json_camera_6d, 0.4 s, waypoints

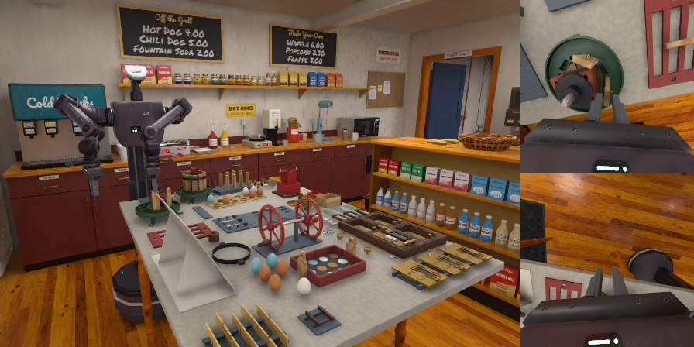R -756 87 1463, 1 98 22, -72 -14 68, 18. L -545 79 1660, 0 98 22, 20 21 -96, 18. Base. Camera 621, -1 -98 -22
{"right": {"position": [-0.756, 0.087, 1.463], "rotation": [-0.693, 0.167, -0.701, -0.721, -0.145, 0.678], "gripper": 0.018}, "left": {"position": [-0.545, 0.079, 1.660], "rotation": [0.980, -0.048, 0.192, 0.198, 0.214, -0.956], "gripper": 0.018}, "base": [0.000, 0.000, 0.000]}

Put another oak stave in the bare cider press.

{"right": {"position": [-0.756, 0.087, 1.463], "rotation": [-0.693, 0.166, -0.701, -0.721, -0.145, 0.678], "gripper": 0.018}, "left": {"position": [-0.546, 0.042, 1.653], "rotation": [0.980, -0.047, 0.193, 0.198, 0.216, -0.956], "gripper": 0.018}, "base": [0.000, 0.000, 0.000]}
